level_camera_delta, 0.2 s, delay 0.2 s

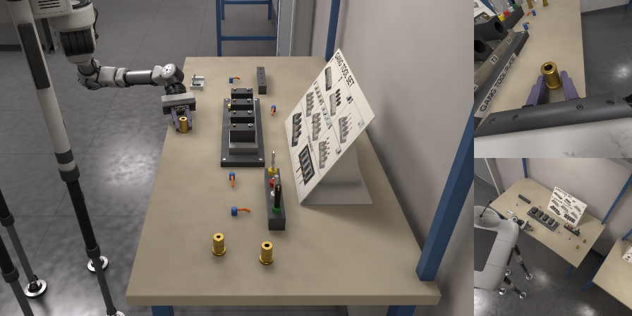R -179 733 1226, 23 43 -87, -97 0 -26, 31. Base. Camera 1610, 0 57 82, 100 0 0

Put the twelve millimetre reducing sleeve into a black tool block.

R502475497505497511470 B500500500
